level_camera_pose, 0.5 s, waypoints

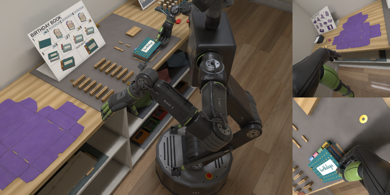R 42 1132 1541, -51 27 -82, -7 93 35, 0, tips 16 40 124, 21 53 126, 5 49 125, -12 47 121, -28 49 109. L -114 891 756, 0 100 1, 100 0 -1, 96, tips 15 12 123, 21 -106 124, 4 -106 125, -13 -107 122, -28 -104 102. Base. Camera 1990, -1 73 69, 100 2 0
R511783635449527418493593535000t500500500i500500500m500500500r500500500l500500500 L472723439500600501600500499096t500500500i500500500m500500500r500500500l500500500 B500500500

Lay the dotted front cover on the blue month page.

R512782637456554428508582557014t499491500i500510500m500511501r500511500l500511500 L471723439500600500600500499096
